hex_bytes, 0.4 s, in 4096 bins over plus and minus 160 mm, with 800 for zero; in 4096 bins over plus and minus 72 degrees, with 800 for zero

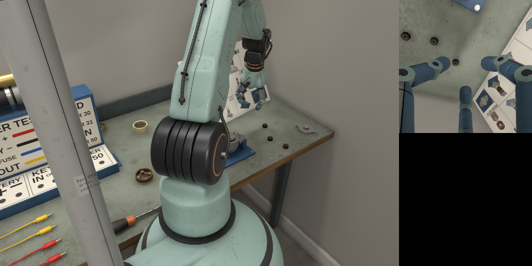R 191 583 990, 6 99 15, -47 -10 88, 47, tips 0 -31 147, 27 16 146, -27 16 146. Base. Camera 744, 0 59 81, 100 1 0

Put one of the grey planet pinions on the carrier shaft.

800800800800800800ABE8008008008008008008008008009EE5C6802
